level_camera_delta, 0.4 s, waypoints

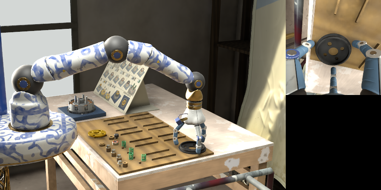R 199 676 1609, 0 100 1, -25 0 97, 109, tips 0 -63 147, 54 31 147, -54 32 147. Base. Camera 708, 0 29 96, 100 -1 0

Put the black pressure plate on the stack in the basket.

R500505500500500500499t500502500i500500500m501500500 B500500500
